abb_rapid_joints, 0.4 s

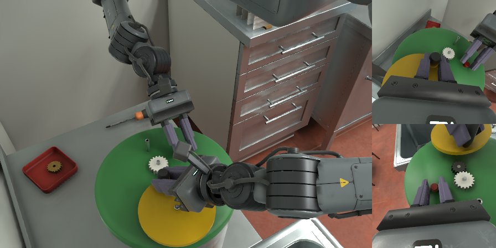R joints 23 34 -66 123 -33 -31 -137, 297 92 270, 18 80 -58, 98 -22 0, 25. L joints 23 69 -46 122 -38 5 -130, 397 153 310, 23 -77 -59, -96 -28 0, 23. Torso joints 473. Base. Camera 619 501 920, -42 -53 -74, -78 62 0
T_ROB_R: MoveAbsJ [22.7,34.3,-65.6,122.9,-33.2,-31.4,-136.7], vmax, fine, tool0;
T_ROB_R: g_MoveTo 25.0;
T_ROB_L: MoveAbsJ [22.8,68.9,-46.3,122.4,-38.1,4.9,-130.4], vmax, fine, tool0;
T_ROB_L: g_MoveTo 22.9;
Set_torso [473.2];
Set_base [0.0,0.0,0.0];

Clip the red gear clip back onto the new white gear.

T_ROB_R: MoveAbsJ [23.0,34.2,-65.5,123.2,-33.7,-31.6,-136.1], vmax, fine, tool0;
T_ROB_R: g_MoveTo 0.5;
T_ROB_L: MoveAbsJ [22.8,68.9,-46.3,122.5,-38.2,4.9,-130.4], vmax, fine, tool0;
T_ROB_L: g_MoveTo 0.0;
Set_base [0.0,0.2,0.0];
